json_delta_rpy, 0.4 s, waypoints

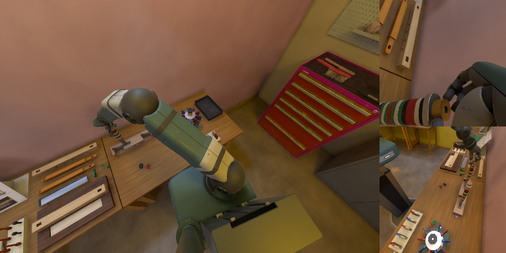R 582 471 294, 36 -13 -92, 36 93 1, 18, tips 17 24 106, 17 69 108, 6 43 74. Base. Camera 5 150 978, 51 -18 -84, -33 -94 0

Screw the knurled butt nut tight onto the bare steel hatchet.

{"arm": {"position": {"x": 2.6, "y": 1.2, "z": 4.0}, "rotation": {"roll": -10.6, "pitch": -24.3, "yaw": 21.6}, "grip": 0.12, "thumb": {"thumb_x": 0.4, "thumb_y": 2.6, "thumb_z": 0.1}, "index": {"index_x": 0.2, "index_y": -6.5, "index_z": 0.1}, "middle": {"middle_x": 0.1, "middle_y": 0.1, "middle_z": 0.4}}, "base": {"forward": 0.1, "left": 0.0, "turn_left": 0.0}}
